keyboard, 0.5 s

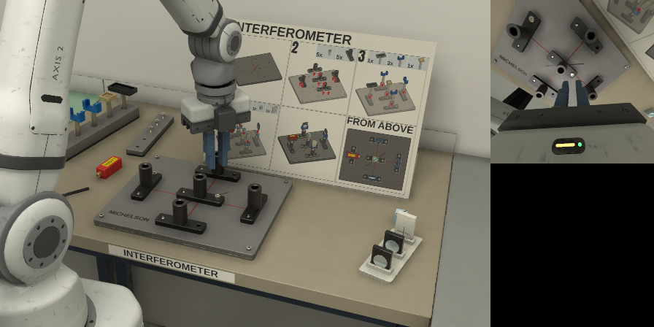R -43 567 994, 0 100 0, 88 0 47, 13. Base. Camera 670, 1 50 87, 100 -1 0

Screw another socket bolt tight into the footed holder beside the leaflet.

> a42 f1 w92 q42 z10
